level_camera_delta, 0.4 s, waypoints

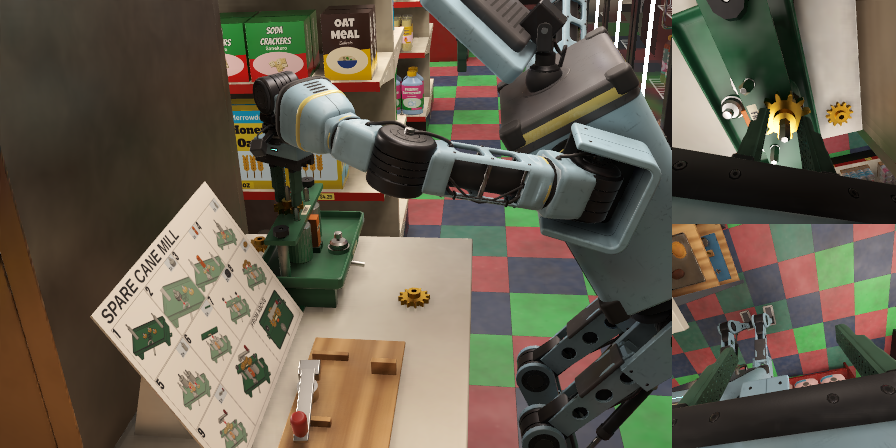R 272 442 1766, 0 100 0, 18 0 98, 110. L -131 578 1326, 0 100 0, -77 0 63, 33. Base. Camera 741, -3 44 90, 100 7 0

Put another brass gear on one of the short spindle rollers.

L504479497500499500503 B500500500
